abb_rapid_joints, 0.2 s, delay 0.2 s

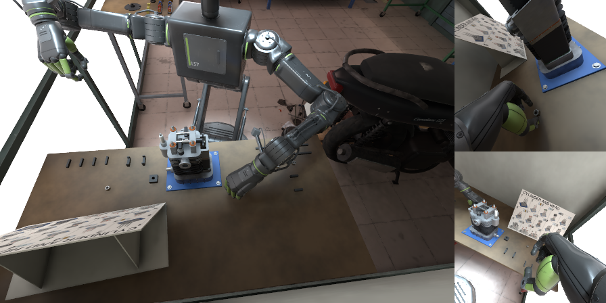R joints 115 72 -75 107 110 -84 27, 407 -269 1094, -9 24 -97, 94 35 0, 15, tips 17 26 107, 17 68 108, 7 43 74, -10 40 66, -21 39 59. L joints 69 56 -65 94 92 -62 -24, 526 230 832, 2 0 -100, -57 82 -1, 15, tips 15 -26 124, 15 -68 125, 7 -44 74, -10 -41 66, -21 -39 59. Torso joints 298. Base. Camera 822 246 1498, -54 -10 -83, -24 97 3
T_ROB_R: MoveAbsJ [115.5,72.0,-75.4,107.3,109.6,-84.3,26.7], vmax, fine, tool0;
T_ROB_R: g_MoveTo 15.3;
T_ROB_R: Set_thumb [16.8,25.6,106.5];
T_ROB_R: Set_index [17.1,68.2,107.9];
T_ROB_R: Set_middle [6.7,43.5,74.0];
T_ROB_R: Set_ring [-9.9,40.3,65.8];
T_ROB_R: Set_little [-21.0,39.0,59.5];
T_ROB_L: MoveAbsJ [68.6,56.0,-65.4,93.5,91.8,-62.0,-23.5], vmax, fine, tool0;
T_ROB_L: g_MoveTo 14.5;
T_ROB_L: Set_thumb [14.9,-26.2,124.4];
T_ROB_L: Set_index [15.0,-67.5,125.1];
T_ROB_L: Set_middle [6.6,-43.8,74.0];
T_ROB_L: Set_ring [-9.6,-40.5,65.8];
T_ROB_L: Set_little [-21.4,-39.0,59.4];
Set_torso [298.4];
Set_base [0.0,0.0,0.0];

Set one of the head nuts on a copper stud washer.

T_ROB_R: g_MoveTo 15.6;
T_ROB_R: Set_thumb [16.7,25.4,106.5];
T_ROB_R: Set_index [17.1,68.3,107.8];
T_ROB_R: Set_middle [6.7,43.5,74.1];
T_ROB_R: Set_ring [-9.9,40.5,65.5];
T_ROB_R: Set_little [-21.6,39.0,59.8];
T_ROB_L: MoveAbsJ [67.3,56.0,-65.4,93.3,91.7,-60.8,-24.8], vmax, fine, tool0;
T_ROB_L: g_MoveTo 14.0;
T_ROB_L: Set_thumb [15.0,-26.2,124.4];
T_ROB_L: Set_index [14.8,-67.1,124.8];
T_ROB_L: Set_middle [6.5,-44.0,74.1];
T_ROB_L: Set_ring [-9.7,-40.5,65.9];
T_ROB_L: Set_little [-21.3,-39.1,59.3];
